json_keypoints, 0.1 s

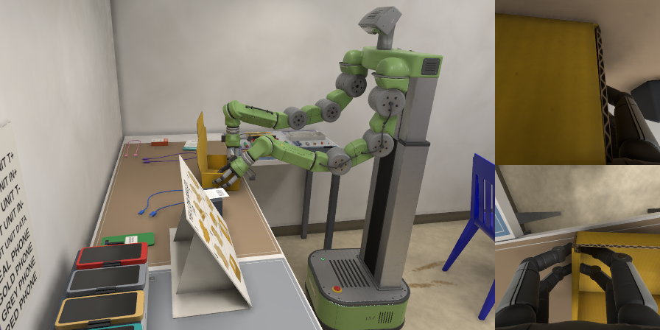R 652 -77 839, -1 -3 -100, 3 100 -3, 4, tips 19 -10 142, 18 10 142, -18 8 142, -18 -12 143. L 725 145 833, 76 0 -66, 1 100 0, 9, tips 18 14 146, 18 -11 145, -18 -12 145, -18 12 145. Base. Camera 745 1593 1464, -9 -93 -35, -100 9 3
{"right": {"points": [652.9, -74.0, 959.0, 652.0, -89.3, 839.4, 652.6, -65.6, 838.7], "thumb": [18.7, -10.1, 142.1], "index": [18.4, 9.6, 142.5], "middle": [-18.4, 7.7, 142.1], "ring": [-18.4, -11.6, 142.7]}, "left": {"points": [634.2, 145.8, 911.1, 725.0, 159.7, 832.5, 724.8, 130.8, 832.5], "thumb": [18.0, 13.8, 146.0], "index": [18.4, -11.1, 144.6], "middle": [-18.4, -12.3, 145.1], "ring": [-18.4, 12.4, 145.4]}, "base": [0.0, 0.0, 0.000]}

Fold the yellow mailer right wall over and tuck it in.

{"right": {"points": [653.9, -73.6, 957.1, 653.4, -87.4, 837.5, 653.8, -66.9, 836.9], "thumb": [18.6, -1.0, 137.8], "index": [18.4, -12.8, 131.1], "middle": [-18.4, -10.3, 132.9], "ring": [-18.4, 16.3, 124.8]}, "left": {"points": [633.1, 147.1, 914.9, 727.4, 162.7, 840.5, 727.0, 129.7, 840.4], "thumb": [18.0, 15.6, 145.4], "index": [18.4, -14.1, 144.6], "middle": [-18.4, -14.8, 144.1], "ring": [-18.4, 14.8, 144.4]}, "base": [0.1, 0.1, 0.000]}
